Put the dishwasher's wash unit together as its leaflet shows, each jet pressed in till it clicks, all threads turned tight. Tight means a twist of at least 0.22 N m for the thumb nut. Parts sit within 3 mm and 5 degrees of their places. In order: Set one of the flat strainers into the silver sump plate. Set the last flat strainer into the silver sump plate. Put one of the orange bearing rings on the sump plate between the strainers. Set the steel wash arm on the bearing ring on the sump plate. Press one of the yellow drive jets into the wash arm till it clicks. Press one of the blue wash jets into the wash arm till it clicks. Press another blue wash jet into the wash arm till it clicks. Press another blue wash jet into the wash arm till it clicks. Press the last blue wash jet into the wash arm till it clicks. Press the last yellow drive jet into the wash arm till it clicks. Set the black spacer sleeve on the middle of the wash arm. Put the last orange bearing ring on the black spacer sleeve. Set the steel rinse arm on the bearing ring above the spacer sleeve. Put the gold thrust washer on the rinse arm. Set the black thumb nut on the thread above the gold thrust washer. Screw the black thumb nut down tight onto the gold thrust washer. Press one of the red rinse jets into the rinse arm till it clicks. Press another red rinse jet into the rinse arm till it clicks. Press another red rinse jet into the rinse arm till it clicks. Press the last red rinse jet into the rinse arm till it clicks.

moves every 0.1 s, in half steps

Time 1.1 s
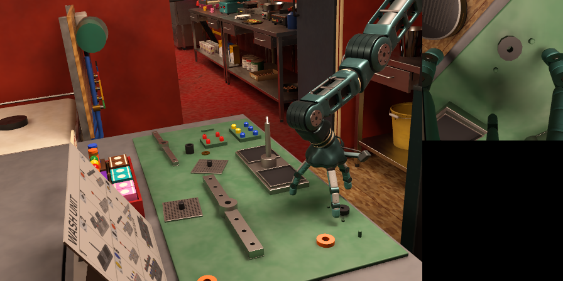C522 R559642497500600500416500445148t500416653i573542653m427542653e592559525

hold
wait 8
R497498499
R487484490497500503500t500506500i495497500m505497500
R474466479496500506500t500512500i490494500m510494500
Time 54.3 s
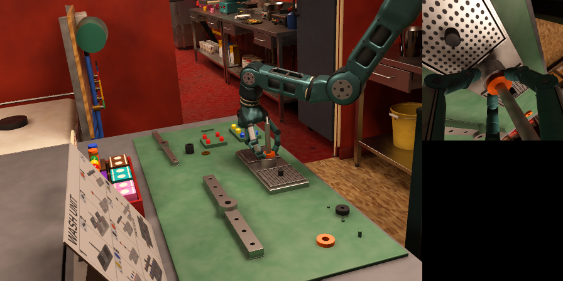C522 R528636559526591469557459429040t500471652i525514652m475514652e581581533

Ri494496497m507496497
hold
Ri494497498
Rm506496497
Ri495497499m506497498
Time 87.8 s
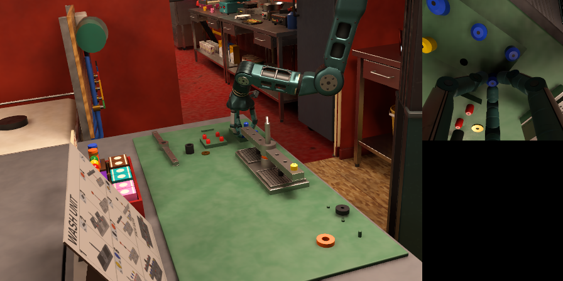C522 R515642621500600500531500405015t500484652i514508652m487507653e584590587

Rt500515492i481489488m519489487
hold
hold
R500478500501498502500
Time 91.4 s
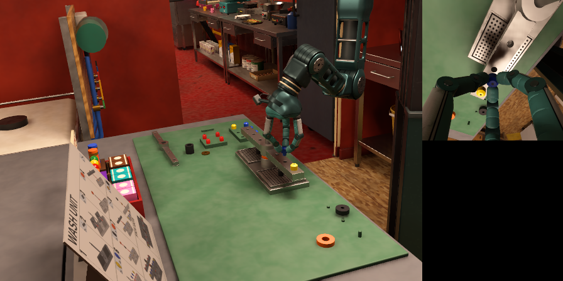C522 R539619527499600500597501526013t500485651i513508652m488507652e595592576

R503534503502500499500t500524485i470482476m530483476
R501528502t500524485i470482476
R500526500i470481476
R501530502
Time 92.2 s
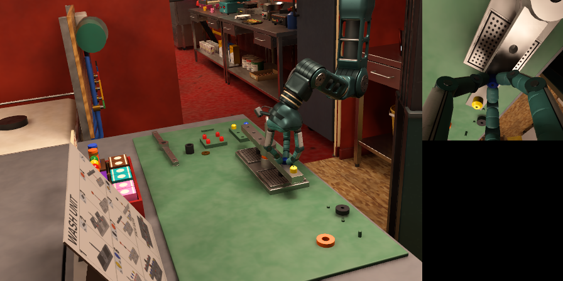C522 R539628527498600499597502526012t500485651i513507650m488507651e597592578

R501518502
R503506501503500497500
R501494502
R503484501
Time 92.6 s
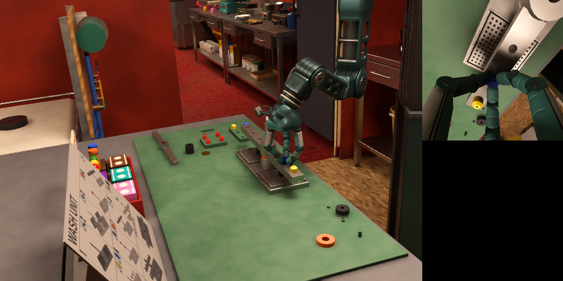C522 R539627527499600501597501526012t500485651i513507651m488507651e597592578

R501484502
hold
hold
hold
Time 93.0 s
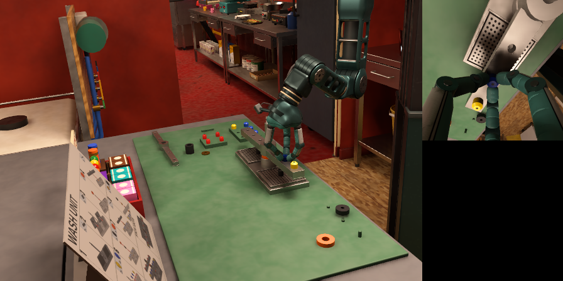C522 R539625527499600501597501526012t500485651i513508651m488507651e597592578

Rt500522487i470483477m529483477
Rt500511494i484491491m515491491
Rt500499500i499500500m501500500
Ri501500500m499500500
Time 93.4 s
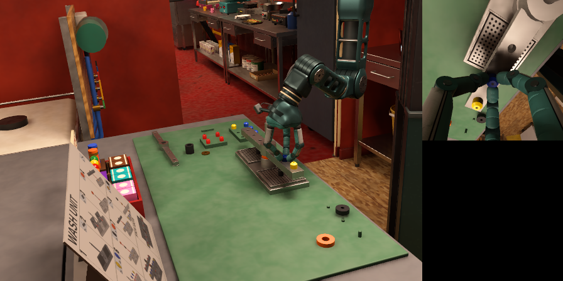C522 R539625527499600501597501526014t500484651i514508652m488507652e597592578

Rt500499500i501501500m499501500
Rt500499499
Ri500500499m500500499
hold
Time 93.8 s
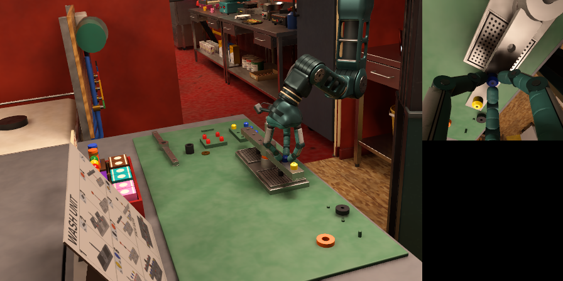C522 R539625527499600501597501526018t500482651i515509652m486508652e597592578

Rt500501500
hold
hold
hold
R500478500500502500500t500497500i504502500m497502500
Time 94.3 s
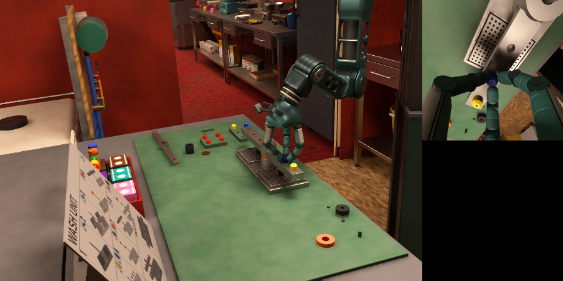C522 R539625527499600501597501526017t500483651i515509651m486508651e597592578

R501454502500506500500t500494501i506503501m493504501
R499426507500514500500t500493501i506503501m493504501
R498412516500522500500t500495501m495503501
R495406535500524500500
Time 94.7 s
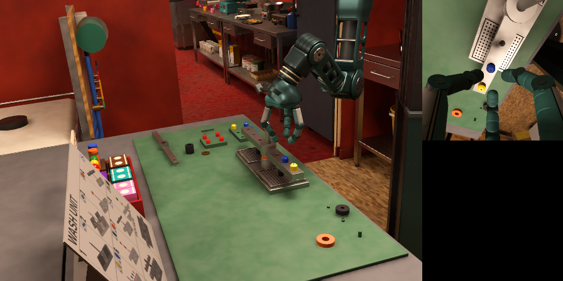C522 R539609529499600500599501514032t500476652i521512652m479512652e593591573

R493412555500522500500
R490434580501508497500
R487460599501496497500
R487488608502502499500
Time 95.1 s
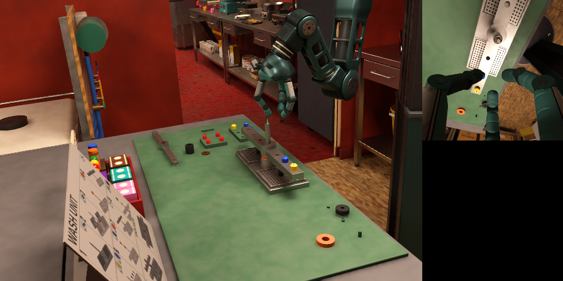C522 R537598546499600500599501510032t500475652i521512652m479512652e588591572

R487506603500516500500
R491516586500528500500
R492518569502536499500
R494518548503538501500
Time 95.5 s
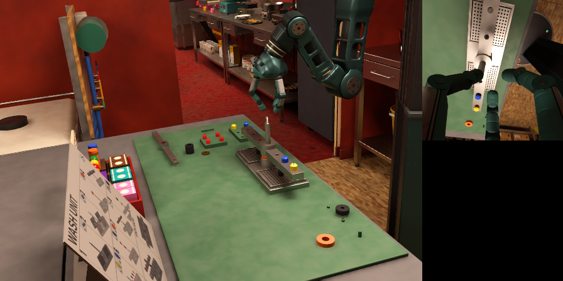C522 R535601563500600500599500489033t500475652i521512652m479512652e593592579

R494514537503538501500
R496514532500538500500
R495514535500536500500
R492526558500522500500
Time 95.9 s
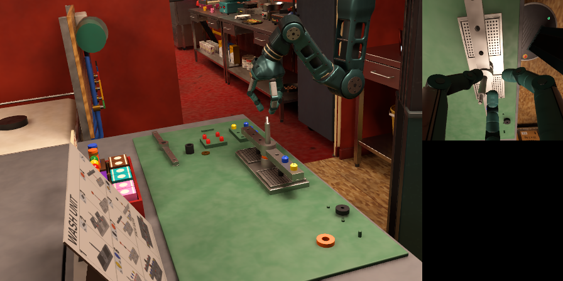C522 R534604570499600500593500464033t500475652i521512652m479512652e595592580

R489538583502510499500
R489548598502512499500
R488550601501520502500
R488552601501526502500
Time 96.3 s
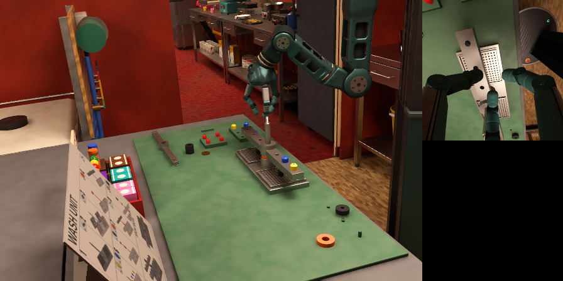C522 R532613590500600500589500454033t500475652i521512652m479512652e602592583

R486552601501528502500
R486552601502530499500
R486552599502528499500
R487554597503528501500
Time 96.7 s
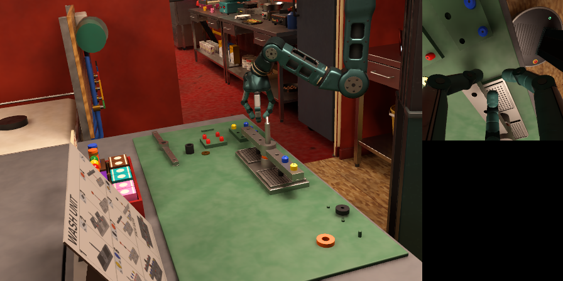C522 R529624611501600499578499437033t500475652i521512652m479512652e601592583

R487554592501526502500
R490550574501522502500
R492540553503518501500
R496524528
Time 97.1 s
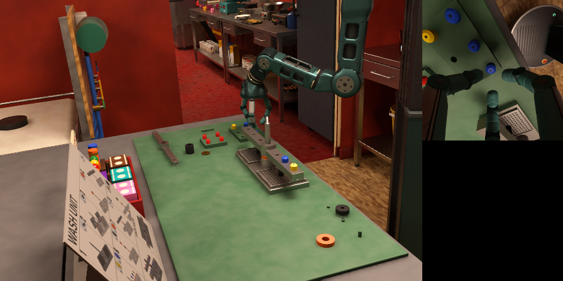C522 R527634625500600499567499426033t500475652i521512652m479512652e597592584

R498508510
hold
hold
hold
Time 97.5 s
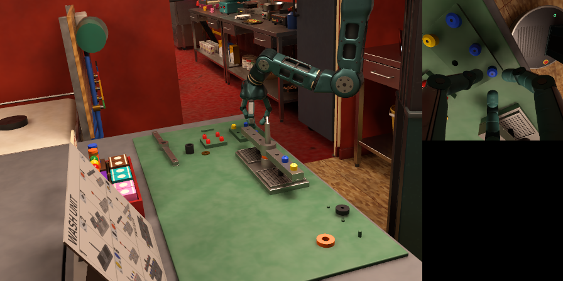C522 R527634625500600500567500426033t500475652i521512652m479512652e597592585

R497514499
R497528499t500501500i498499500m502499500
R499536498t500504500i496498500m504498500
R500534500500502500500
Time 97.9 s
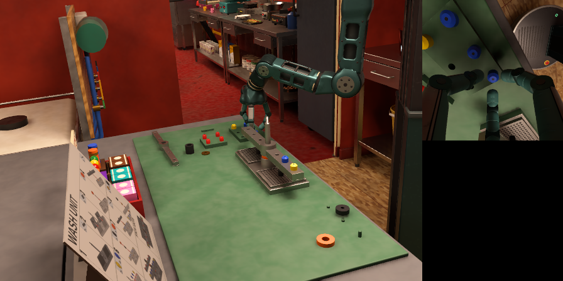C522 R527640625500600500567500426028t500478652i519511652m481511652e598592584

R500524500t500504500i496498500m504498500
R500508500500500500500t500504500i496498500m504498500
Ri496498500m504498500
Rt500504500i496498500m504498500
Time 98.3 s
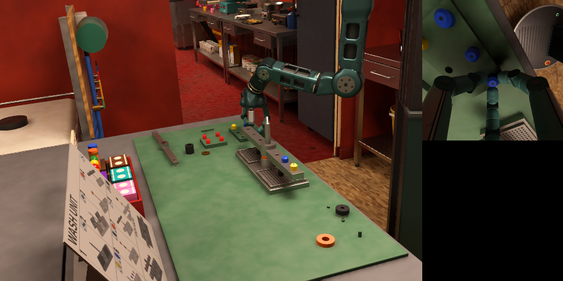C522 R527642625500600500567500426018t500482652i515509652m485509652e598592584

Rt500504500i496498500m504498500
Ri501500500m502499500
Rt500502499i495497497m505497497
Rt500508495i487492492m513493492
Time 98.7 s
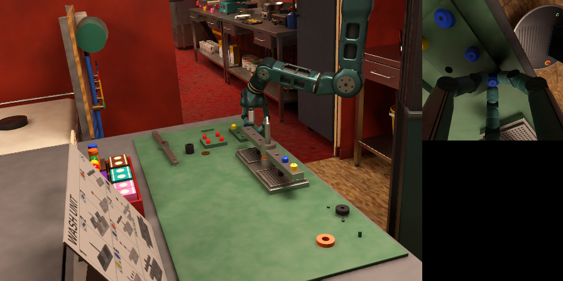C522 R527642625500600500567500426015t500484652i514508652m487508652e598592584

Rt500512493i482489489m518490489
Rt500510495i486492492m513492492
hold
Ri486492492m514492492
Rt500510495
Ri485491492
R500496500t500511495i485491491m515491491
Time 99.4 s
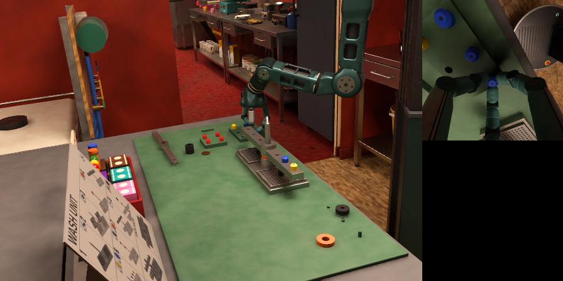C522 R527642625500600500567500426013t500484651i513507652m488507652e598592584

R502478499500498500500
R500454496500494500500i484491491
R496428480500486500500t500512494i484490490m516491490
R492414460498478501500
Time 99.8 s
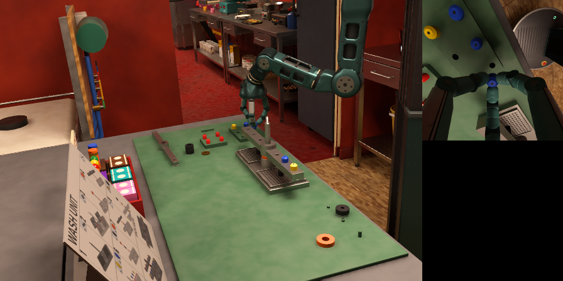C522 R527631622500600500572500430013t500484651i513507652m488507652e597592584

R491418437499474503500t500513493i482489489m517490489
R487430419499472503500t500514493m518489489
R485444404500472500500
R485456398500472500500
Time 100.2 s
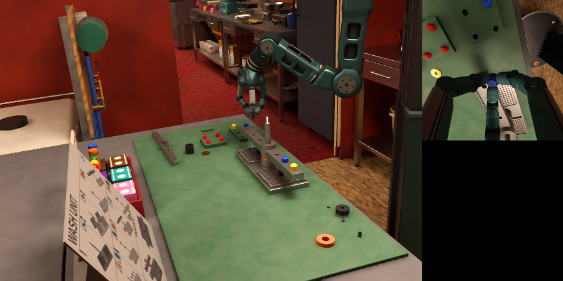C522 R524617605498600500584502446013t500485651i513507652m488507652e596592584

R483466392498472501500
R483472392498472501500
R484476390498472501500
R486476389498472501500
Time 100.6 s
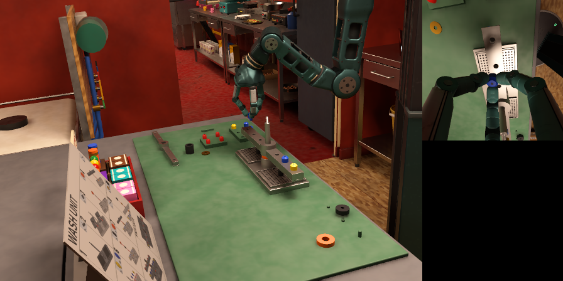C522 R521611583498600500593502464013t500485651i513507652m488507652e593592582

R490476389498472501500
R493474392498472501500
R500470392499472503500
R509466394499472503500
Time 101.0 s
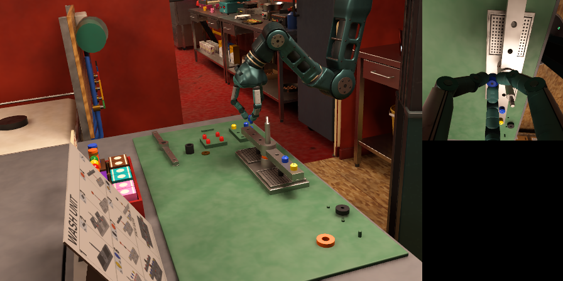C522 R520605560496600500598504483013t500485651i513507652m488507652e587591577

R526458402498472501500
R542456415498472501500
R560480431498472501500
R569514447500472500500
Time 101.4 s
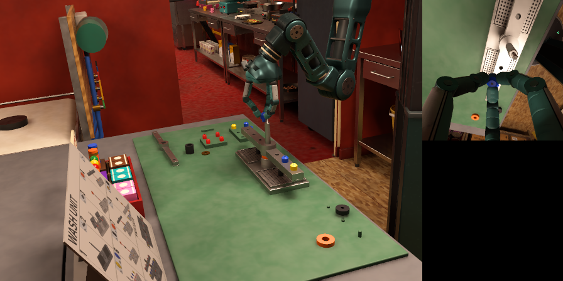C522 R529600543495600499600505503013t500485651i513507652m488507652e585590572

R554558468500474500500
R531586485499474503500
R512586497498480501500
R502568499498488501500
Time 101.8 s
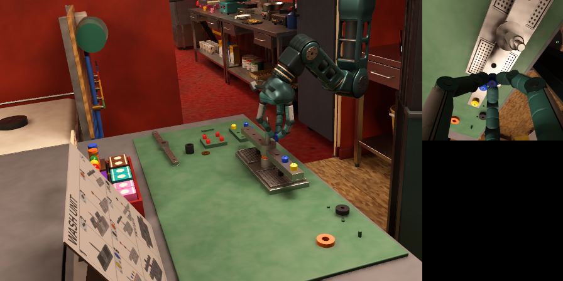C522 R535615540495600498598505519013t500485651i513507652m488507652e598592580

R497538499500494500500
R500516500500498500500
hold
hold
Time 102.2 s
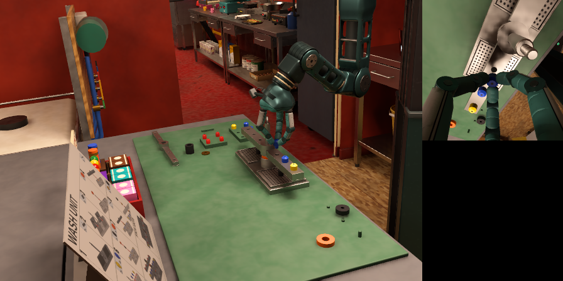C522 R535618540495600498598505521013t500485651i513507652m488507652e601592582

R501514502501500502500t500517491i478486486m521487486
R501530502t500523486i471482478m529483478
R501532502499500503500t500524485i470482476m530483476
R500526500499500503500i470482476
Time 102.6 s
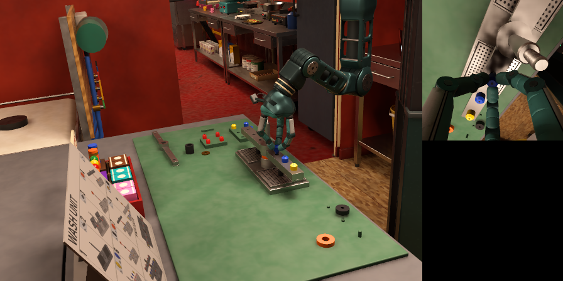C522 R535623540493600498598507521012t500485651i512507651m488507651e603592584

R500524500i470482476
R500528500i470482476
R500530500
R501534502
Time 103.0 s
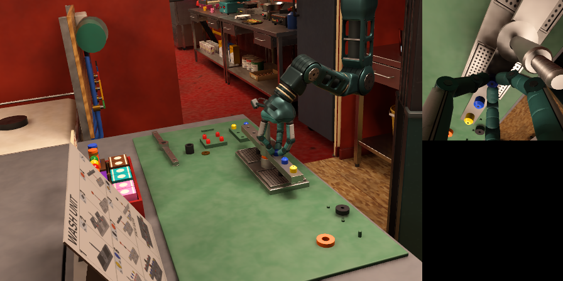C522 R535627540492600498597509521011t500485651i512507651m488507651e604592585

R503534501
R503530501
R501520502
R501508502
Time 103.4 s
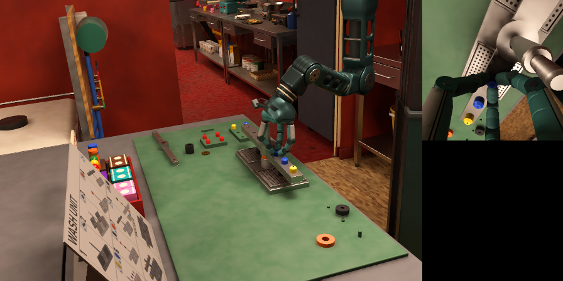C522 R535627540492600498597509521012t500485650i512507651m488507651e605592586

R501498502
R503490501
R503488501
hold
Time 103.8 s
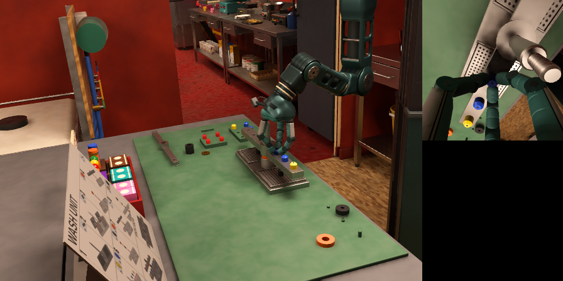C522 R535625541493600498598507521011t500486650i512507651m488507651e604592585

hold
R500498500i469482475m530483476
Rt500522487i470483476m529484477
Rt500511495i484491491m515491491
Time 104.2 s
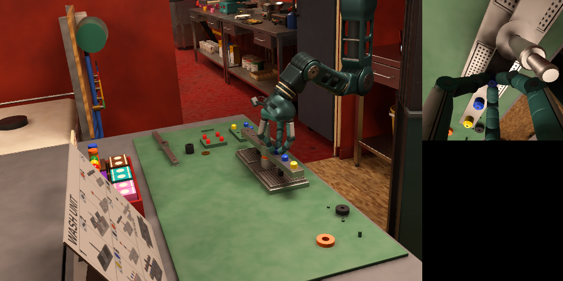C522 R535625541493600498598507521011t500486650i512507651m488507651e604592585

Rt500499500i500500501m501500500
Ri501500500m499500500
Rt500499499i501501499m499501499
Rt500499500
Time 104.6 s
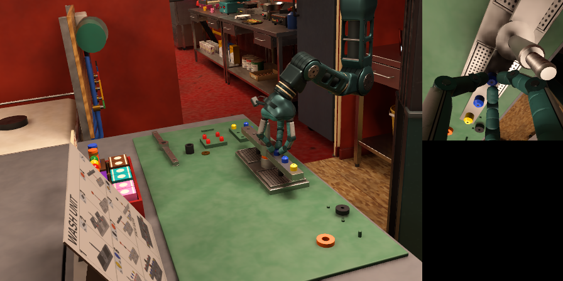C522 R536625541493600498598507521015t500484650i514508652m487508651e604592585

Rt500499500
Ri502501500m498501500
Rt500498501i503502501m497502501
Rm497502501
Rt500497501
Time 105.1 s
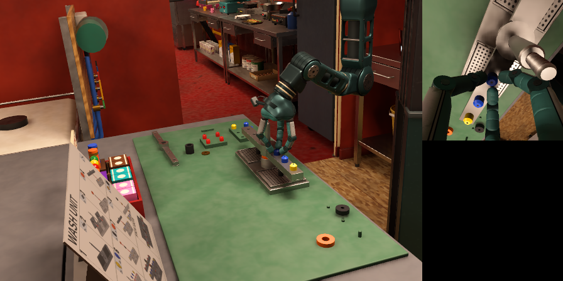C522 R536625541493600498598507521021t500481651i517510652m484509652e604592585

Rt500497501i502501501m498501501
R500488500t500494501i505503500m495503501
R500466500500504500500i505503500
R496438500499510498500t500496500m496502500
R490416502499518498500
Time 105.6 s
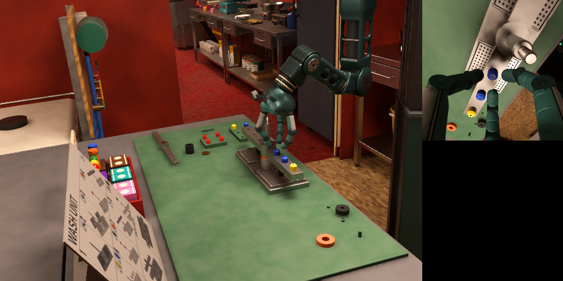C522 R535618541493600498598507518032t500475652i521512652m479512653e601592583

R468410507499522498500t500499500
R443420513499526498500
R419452524501526497500
R406494533501526497500
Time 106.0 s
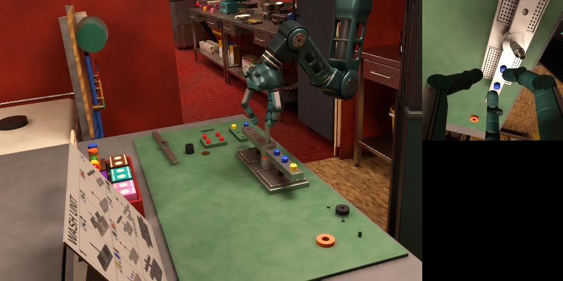C522 R525603543494600498600506501034t500475652i522513652m478513652e586590573

R414524554499526498500
R435534577499526498500
R463534596499526498500
R482530607500526500500
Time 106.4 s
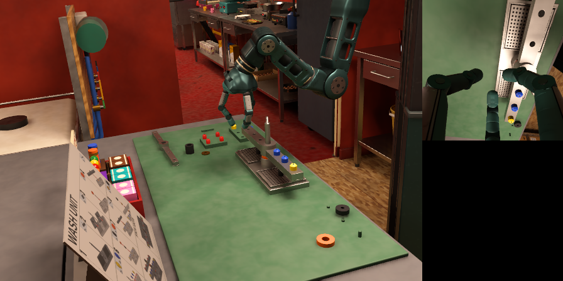C522 R511609558497600499598503482034t500475652i522513652m478513652e581589575

R497526612500526500500
R506524612500528500500
R514522611500528500500
R519518611502526499500
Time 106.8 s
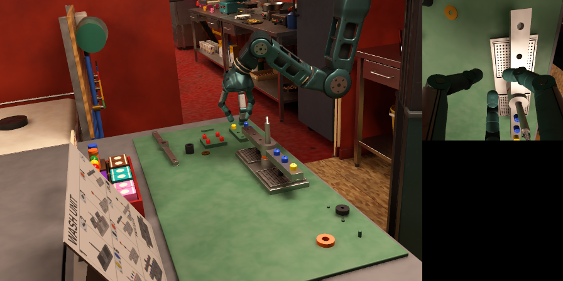C522 R512614581497600498593502463034t500475652i522513652m478513652e586591581

R521516611501526497500
R523518610501526497500
R523520612501526497500
R524520609502526499500
